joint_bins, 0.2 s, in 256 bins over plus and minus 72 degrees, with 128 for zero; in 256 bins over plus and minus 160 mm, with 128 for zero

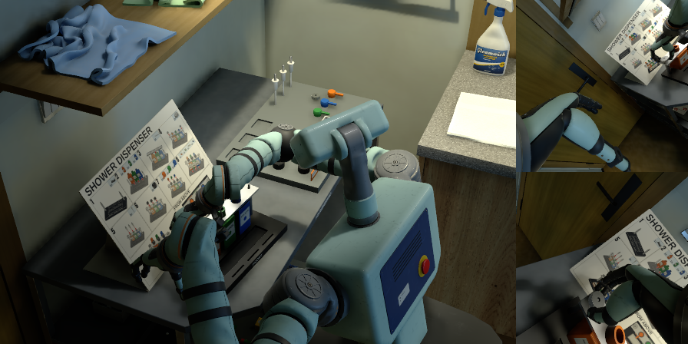R joints 99 23 -59 104 95 -119 115, 472 102 125, -1 0 -100, 94 33 -2, 28, tips 11 20 104, 20 59 105, 6 61 105. L joints 130 131 -62 128 156 -120 72, 302 382 315, 0 0 -100, -100 0 0, 81, tips 13 10 103, 18 -89 104, 3 -90 105. Torso joints 159. Base. Camera -395 1083 1329, 44 -65 -61, -84 -55 -2

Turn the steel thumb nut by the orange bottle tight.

115 129 141 128 124 146 72 92 129 128 128 128 128 128 128 128 128 128 128 128 128 128 128 128 255 128 128 128 128 128 128 128 128 128 128 128 128 128
